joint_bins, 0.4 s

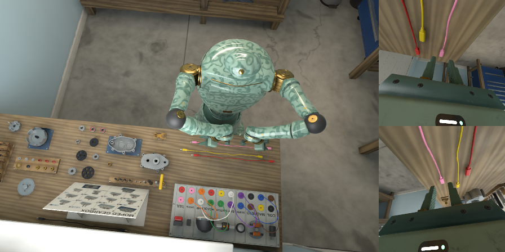R joints 123 13 -122 119 138 -108 42, 372 -155 60, -1 -54 -84, 100 -2 0, 30. L joints 127 21 -128 126 131 -105 35, 376 210 62, 1 54 -84, -100 3 1, 30. Torso joints 267. Base. Camera 800 -203 1477, -34 -2 -94, -7 100 1

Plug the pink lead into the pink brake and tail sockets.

119 108 100 120 127 119 138 60 116 103 102 115 126 119 143 60 128 128 128 128
